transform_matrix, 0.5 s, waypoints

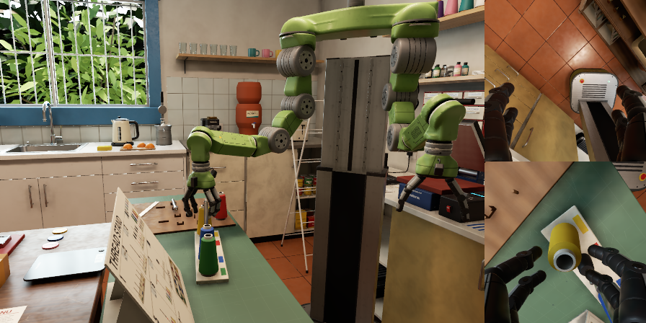R 437 -395 103, 0 1 -100, -5 100 1, 58, tips 18 -37 147, 18 37 147, -18 35 147, -18 -35 147. L 358 287 207, 0 0 -100, 0 -100 0, 126, tips 18 74 147, 18 -74 147, -18 -74 147, -18 74 147. Base. Camera 1312 240 484, -86 -47 -18, -48 88 1
right matrix: -0.999 -0.048 0.004 0.437 -0.048 0.999 0.005 -0.395 -0.004 0.005 -1.000 0.103; gripper: 0.058; thumb: 0.018 -0.037 0.147; index: 0.018 0.037 0.147; middle: -0.018 0.035 0.147; ring: -0.018 -0.035 0.147
left matrix: 1.000 -0.001 -0.001 0.358 -0.001 -1.000 0.001 0.287 -0.001 -0.001 -1.000 0.207; gripper: 0.126; thumb: 0.018 0.074 0.147; index: 0.018 -0.074 0.147; middle: -0.018 -0.074 0.147; ring: -0.018 0.074 0.147
base: 0.000 0.000 0.000

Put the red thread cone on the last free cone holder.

right matrix: -0.998 -0.062 0.009 0.432 -0.062 0.998 0.006 -0.398 -0.009 0.006 -1.000 0.132; gripper: 0.059; index: 0.018 0.038 0.147; middle: -0.018 0.037 0.147; ring: -0.018 -0.037 0.147
left matrix: 1.000 0.000 -0.001 0.357 0.000 -1.000 0.001 0.287 -0.001 -0.001 -1.000 0.208
base: 0.001 -0.001 0.000
